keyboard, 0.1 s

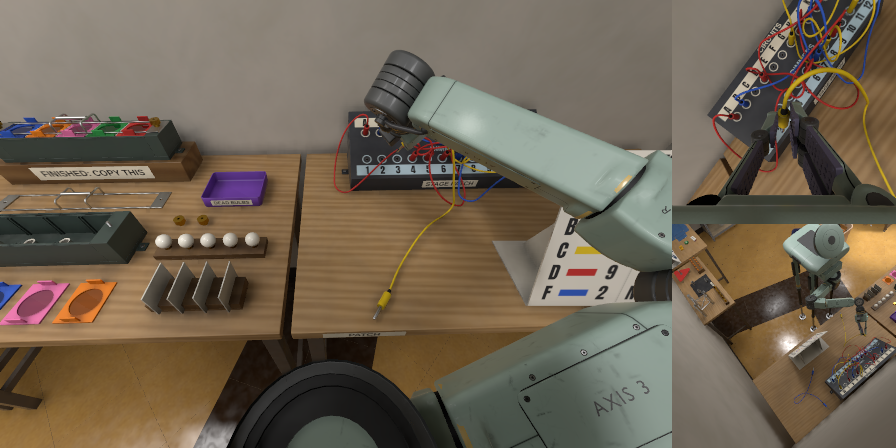R 161 280 526, 33 63 71, 60 44 -67, 15. Base. Head -2 47. Camera 1313, 0 73 68, 100 0 0

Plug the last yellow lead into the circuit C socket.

> d1 r9 w15 i3 q1 l5 x14
